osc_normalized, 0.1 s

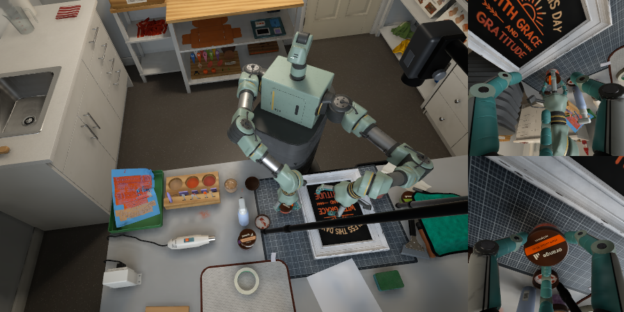R 431 180 50, 0 0 -100, 82 57 0, 64, tips 0 -40 146, 35 20 146, -34 20 146. L 398 341 219, 0 -37 -93, 87 47 -18, 88, tips 0 52 147, 45 -26 146, -45 -26 146. Base. Camera 945 308 1280, -43 -33 -84, -52 85 -7

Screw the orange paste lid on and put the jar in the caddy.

[0.000, 0.000, 0.000, 0.000, 0.000, 0.000, 0.30, 0.000, 0.000, 0.000, 0.000, 0.000, 0.000, 0.000, 0.000, 0.000, 0.000, 0.000, 0.000, 0.000, 0.000, 0.000, -0.24, 0.000, 0.000, 0.000, 0.000, 0.000, 0.000, 0.000, 0.000, 0.000, 0.000, 0.000, 0.000]
